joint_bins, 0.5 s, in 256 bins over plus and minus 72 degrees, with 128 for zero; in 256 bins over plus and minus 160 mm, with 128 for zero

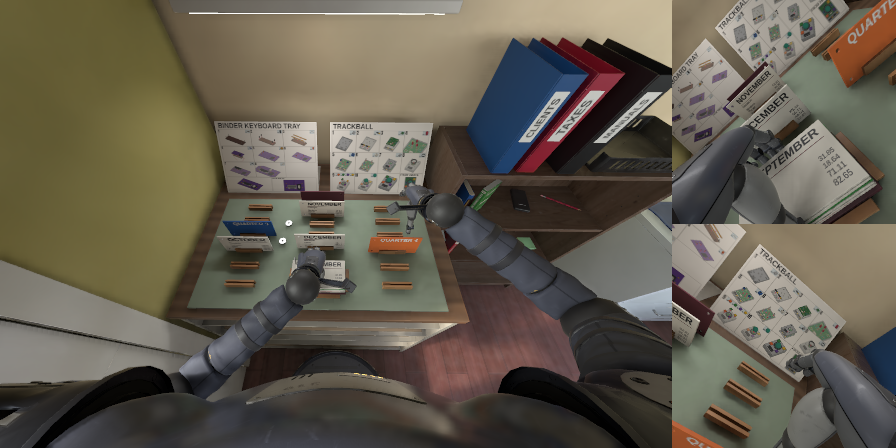R joints 29 44 -44 113 16 -69 52, 559 -216 175, 18 0 -98, 98 -1 18, 96, tips 15 -19 119, 21 110 122, 4 114 121, -13 114 118, -28 110 98. L joints 2 16 -46 114 -17 -76 46, 408 54 59, 6 3 -100, -100 7 -6, 87, tips 15 11 123, 21 -91 125, 4 -91 125, -13 -90 121, -27 -85 110. Torso joints 864. Base. Head 0 54. Camera 123 0 716, 58 0 -81, 0 -100 0

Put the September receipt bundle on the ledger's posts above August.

128 128 128 128 128 128 128 255 128 128 128 128 128 128 128 128 128 128 128 128 128 128 128 129 127 129 133 129 122 125 251 128 135 126 128 121 128 128 125 128 128 124 128 129 126 128 128 128 128 128 128 128
